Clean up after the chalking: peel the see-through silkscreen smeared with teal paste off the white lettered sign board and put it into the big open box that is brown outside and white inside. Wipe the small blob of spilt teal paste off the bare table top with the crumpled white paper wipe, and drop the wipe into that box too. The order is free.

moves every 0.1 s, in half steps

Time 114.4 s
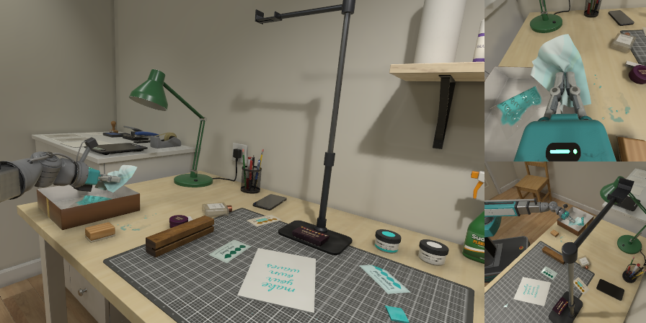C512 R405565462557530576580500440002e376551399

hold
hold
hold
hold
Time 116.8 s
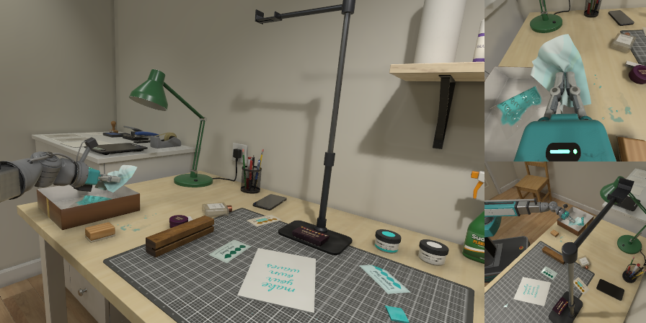C512 R405565462557530576580500440002e376551399

hold
hold
R500498500
R500492500e500492500
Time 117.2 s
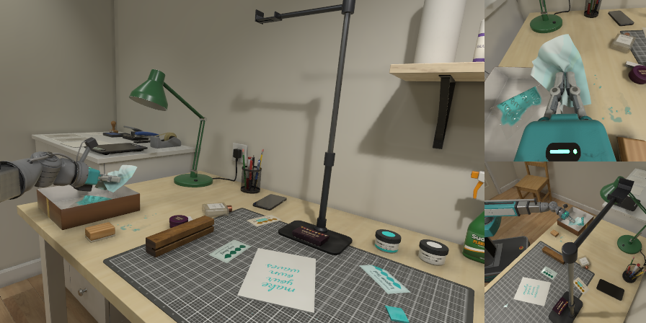C512 R405565462557530576580500440002e376551399

R500482500e500484500
R500480500e500480500
hold
hold
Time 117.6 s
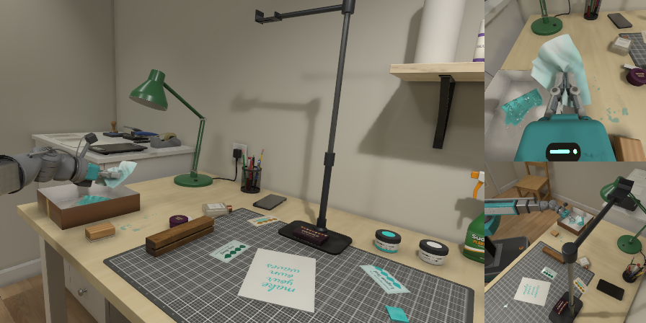C512 R405562462557530576580500440002e376548399

hold
R508504481498502502500
R518510459496504504500
R530518439491508507500
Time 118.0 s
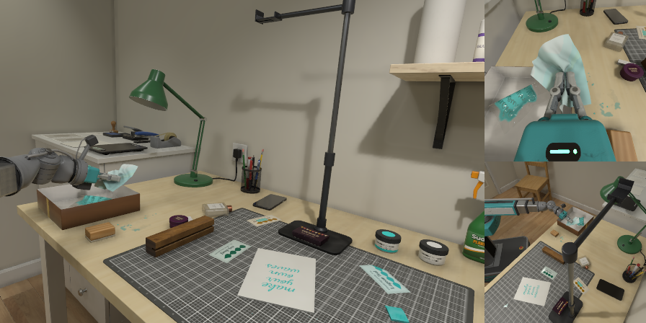C512 R408564456558533574579500438002e377548396

R537528423487512511500
R540536417482514516500
R536544421478514520500
R530550437476512522500
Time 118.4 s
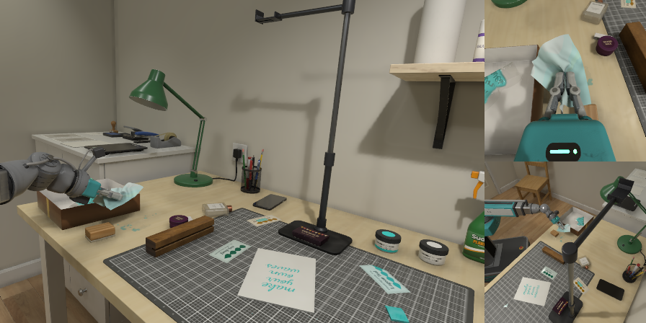C512 R416572439560550562572500431002e383548384

R521550452474510524500
R513550471473508526500
R505548486473504528500
R500546496473502528500
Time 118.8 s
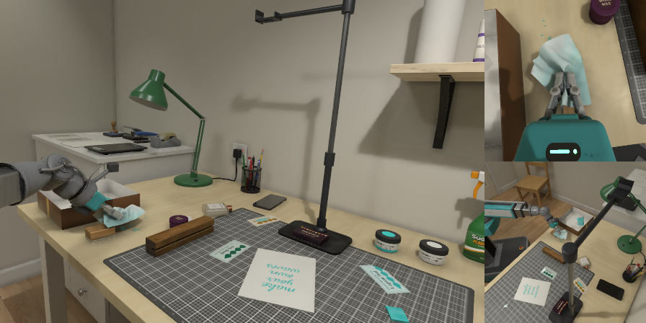C512 R419583433550572548569500428002e389548384

R498540498475500526500
R498528500482500520500
R500518500487500513500
R506510503
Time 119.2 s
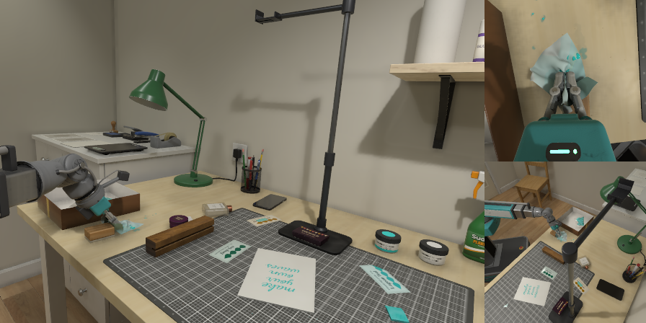C512 R418588433540583539569500428002e393548389

R511502507
R519500514
R524500518
R526500521
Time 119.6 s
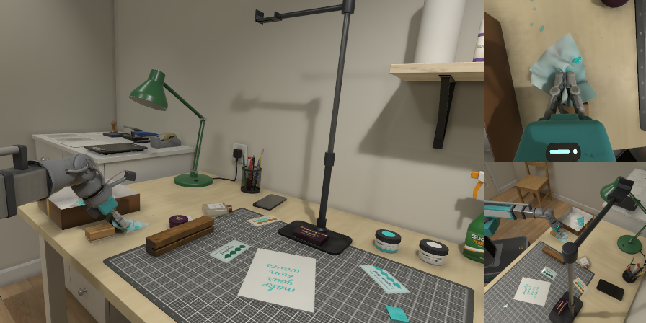C512 R422588436540583538569500428002e397548392

R524498522
R524498522
R526498521
R524500520
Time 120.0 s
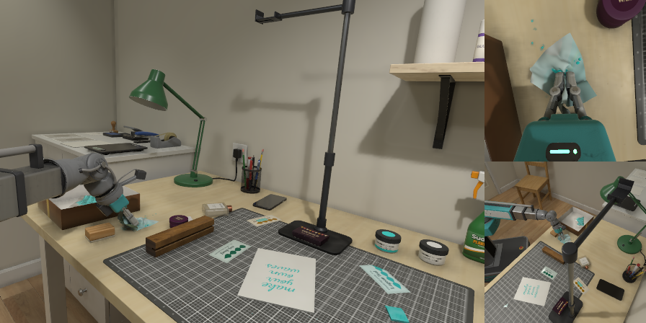C512 R427588440540583538569500428002e401548397

R522500520
R521500516
R517500512
R509500507
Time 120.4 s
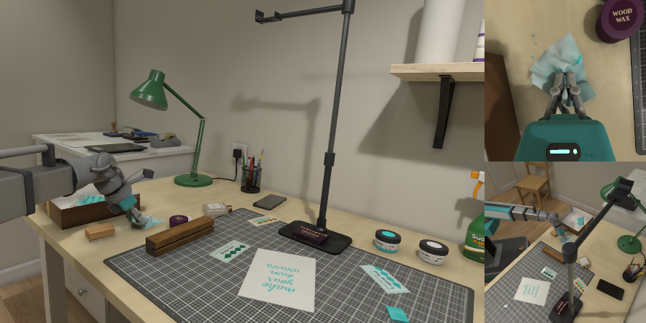C512 R431588443540583538569500428002e405548400

hold
hold
hold
hold
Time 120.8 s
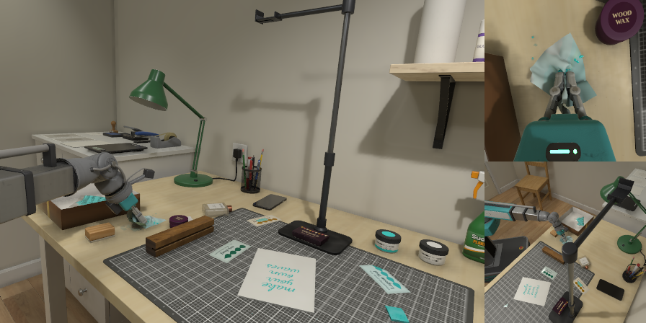C512 R431588444540583538569500428002e405548401

hold
R500490498507500493500
R499480490513498485500
R493482469511492489500
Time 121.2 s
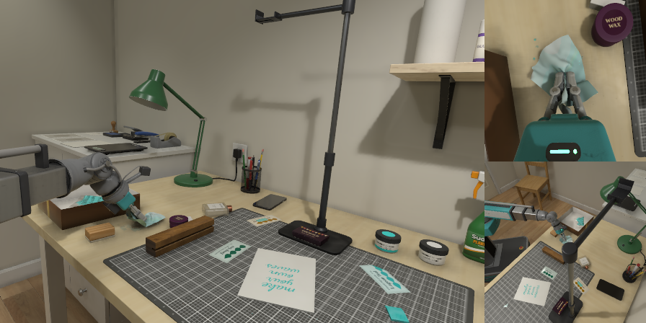C512 R431586442545578544570499429002e403548398

R491492451504488496500
R489502445498488502500
R490508453493490507500
R495514471491494509500
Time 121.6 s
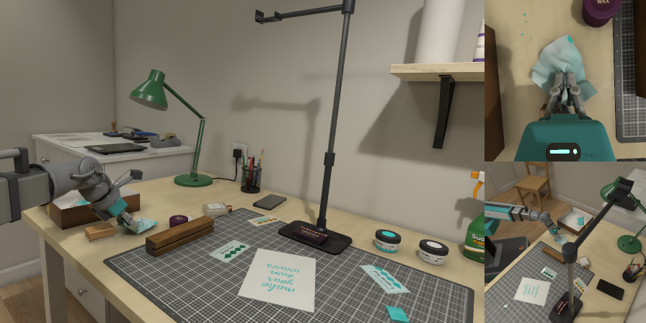C512 R429587431539580546576500435002e402548385

R497514492489496509500
R501510506
R505502513498500502500
R508500519
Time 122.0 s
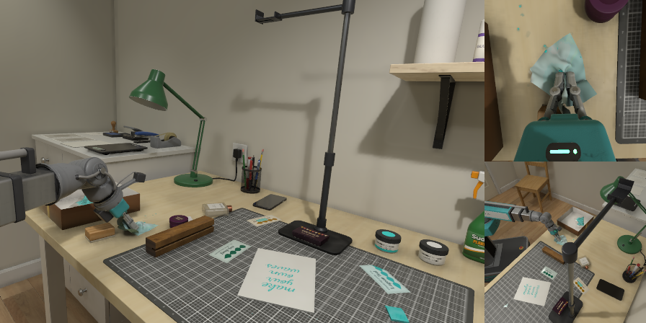C512 R429588433536583543577500436002e404548387

R510500525
R509500529
R509500529
R509500529
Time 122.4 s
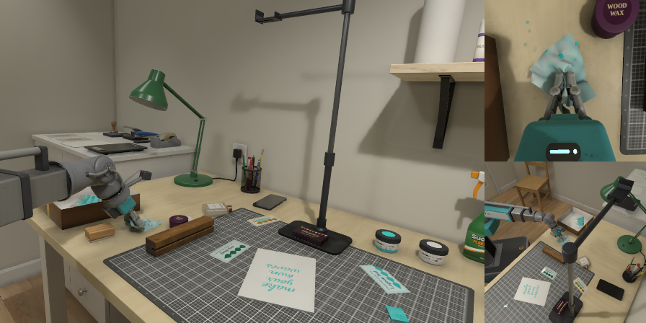C512 R431588439536583543576500436002e406548393

R510500527
R508500523
R506498519
R505492511507500495500
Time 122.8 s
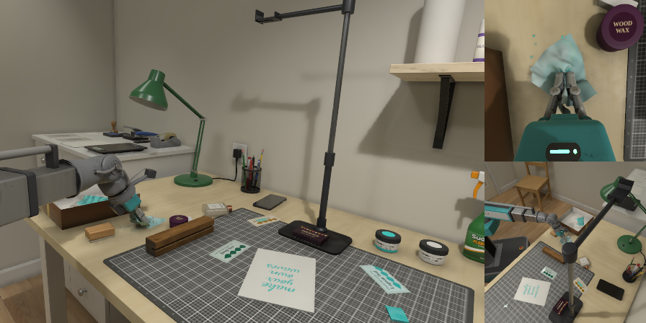C512 R433588444537582543576500436002e408548398

R502482504513500489500
R500470500520500484500
R506460497526502478500
R522458482526504476500
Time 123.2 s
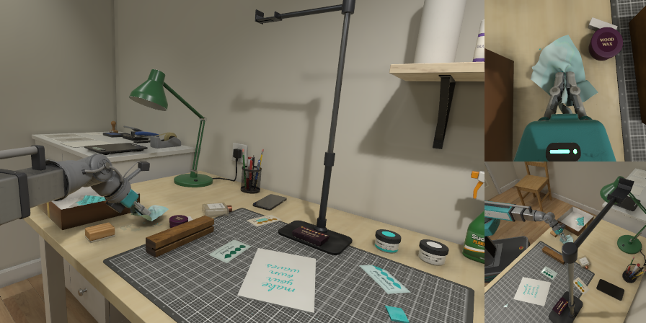C512 R434581443547569555576500435002e405548393

R537460467524508478500
R550466454520512484500
R553474451513512487500
R542482462509508491500
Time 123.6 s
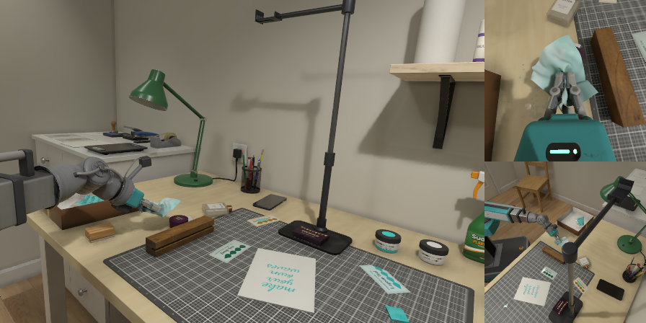C512 R445575433559556558570500429002e407548382

R526488476505506492500
R511494489502504496500
hold
hold
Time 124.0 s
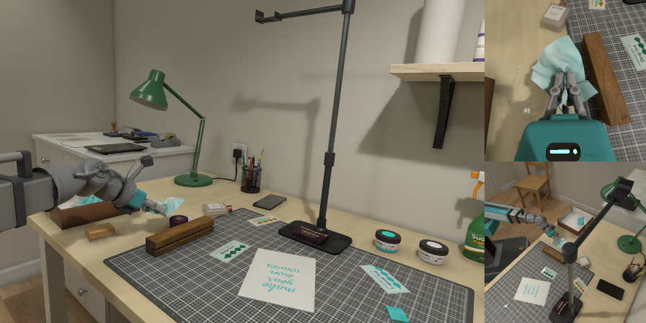C512 R447574431561554558569500428002e409548379

hold
hold
hold
hold
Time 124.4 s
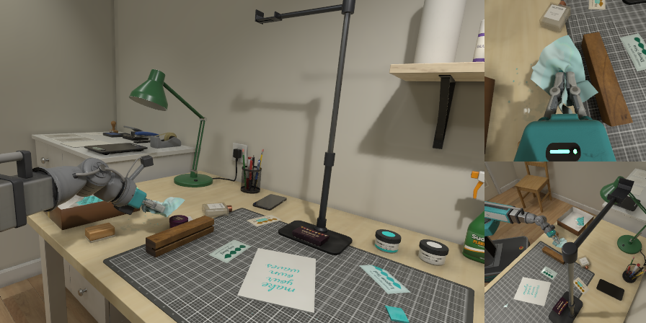C512 R447574431561554558569500428002e409548379

hold
hold
R489500515500496500500
R475502532498492502500
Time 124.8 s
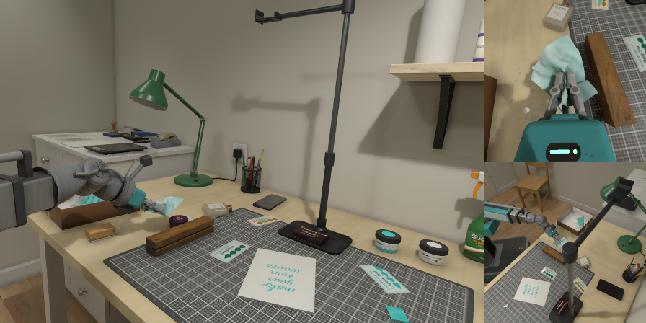C512 R445574434560554559570500429002e408548380

R459506552498488502500
R450508566496484504500
R447516569491482507500
R450524566487484511500
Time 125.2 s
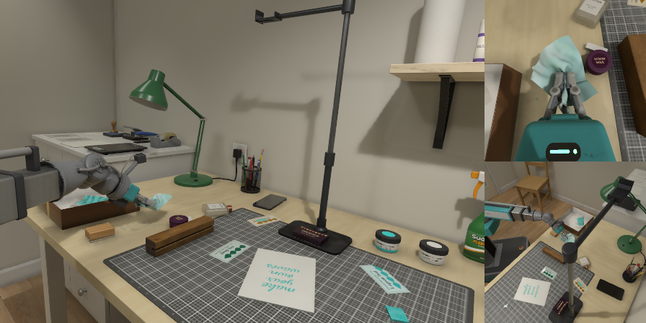C512 R434577447551559563578499438002e404548391

R463532551482490516500
R479540532476494520500
R490542519474496522500
R493538513474498520500
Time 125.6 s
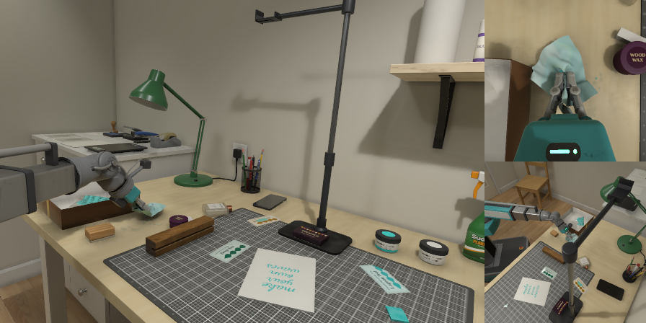C512 R430585454538576552581500441002e404548403

R495528510478500516500
R497518508485500511500
R503508508493500505500
R507502513
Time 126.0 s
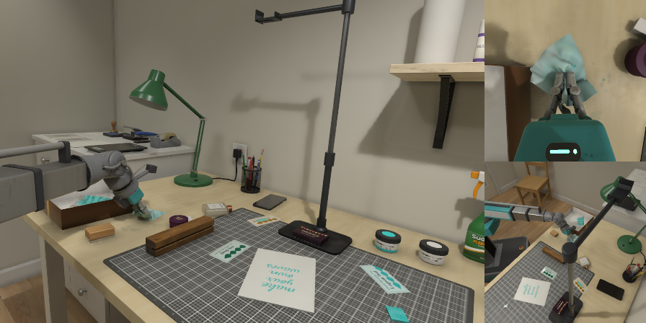C512 R430588456533583545581500441002e407548410

R512500519
R516500524
R517500528
R517500528
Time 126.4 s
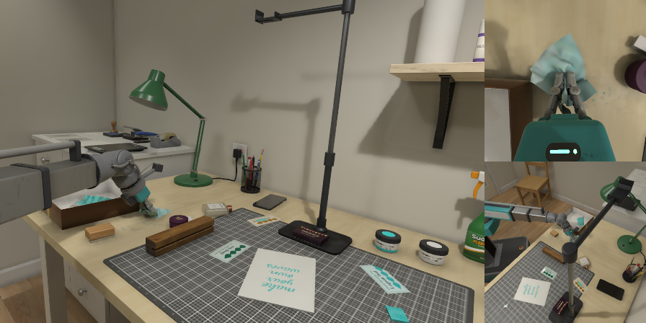C512 R433588462533583545581500441002e410548415

R517500528
R516500526
R514500523
R510498517
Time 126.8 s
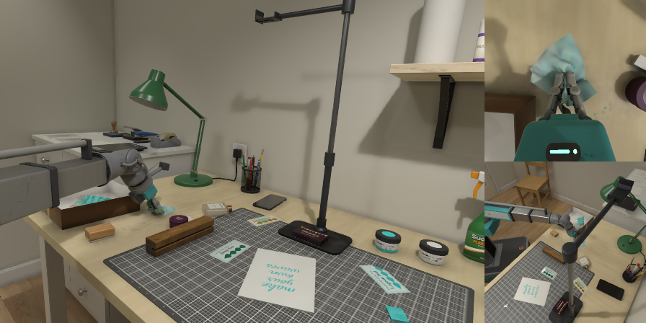C512 R436588467533583545581500441002e413548420

R507490509509500493500
R504478500517500486500
R508472481519502486500
R514476459517506488500
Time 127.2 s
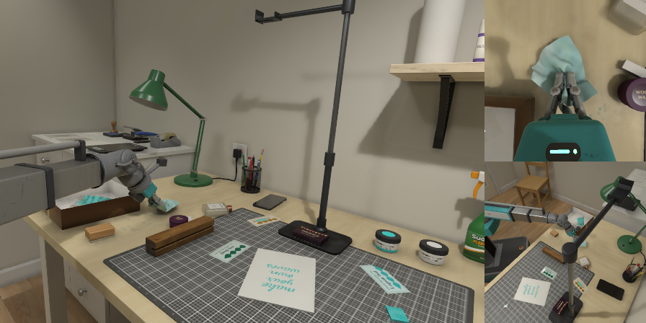C512 R438584465540574554580500440002e412548416

R520486440511508493500
R522498434502508498500
R519514448489506507500
R509526469481504514500
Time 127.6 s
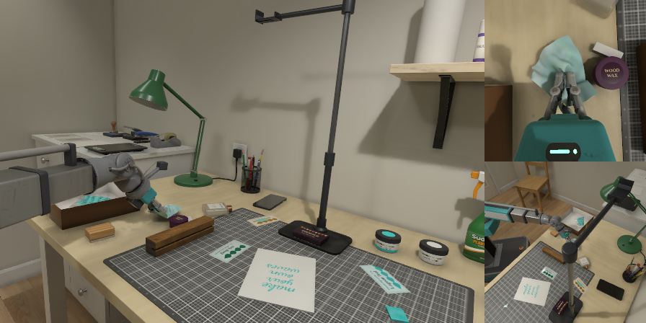C512 R442585453542576550577500436002e413548405

R503526486482502516500
R502520496487502513500
R503510506491500507500
R507504513
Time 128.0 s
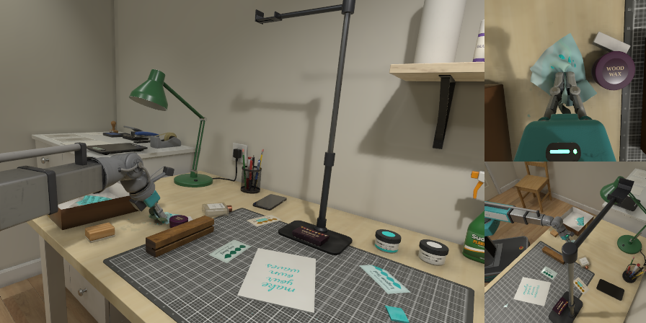C512 R443588453536583543576500435002e417548408

R512500517
R516500524
R517500528
R517500528
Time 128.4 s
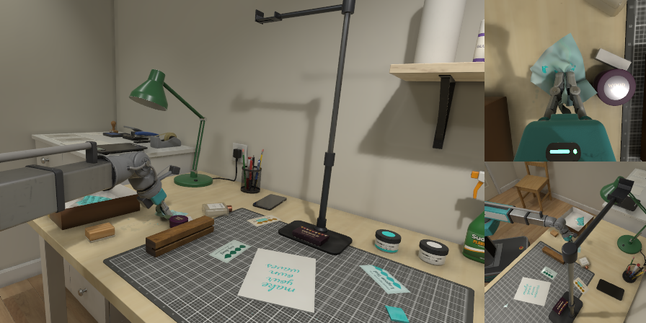C512 R446588458536583542576500435002e420548413

R518500526
R518500524
R516500522
R512500517
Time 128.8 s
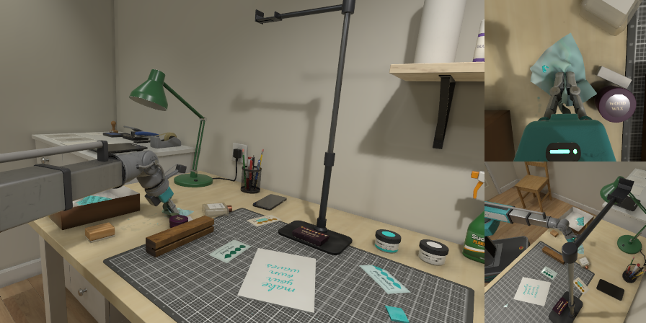C512 R450588463536583542576500436002e424548418

hold
R502500502
hold
hold
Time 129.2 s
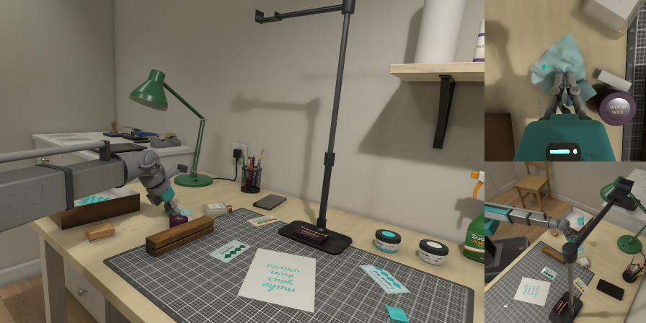C512 R450588464536583542576500435002e425548419

hold
hold
hold
R500490500509500491500
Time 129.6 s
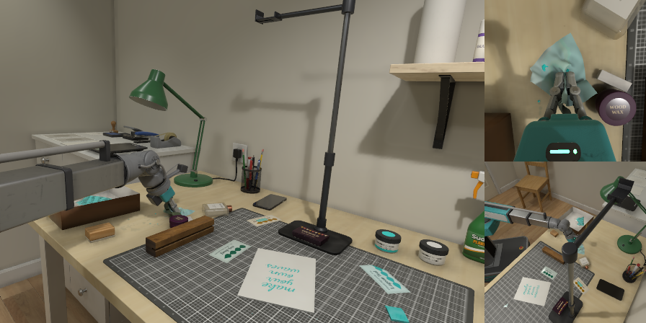C512 R451588464536583543576500435002e425548419

R498478498518500484500
R488472481520500484500
R479474462515500487500
R469484445509498493500
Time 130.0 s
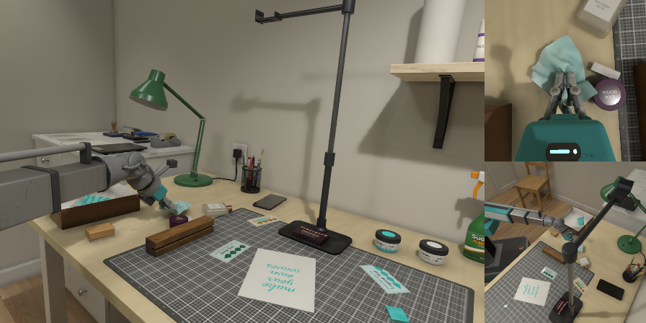C512 R447583458545572553576500436002e418548410

R462494436504498496500
R460500432
R462504434498498502500
R472516451489498511500
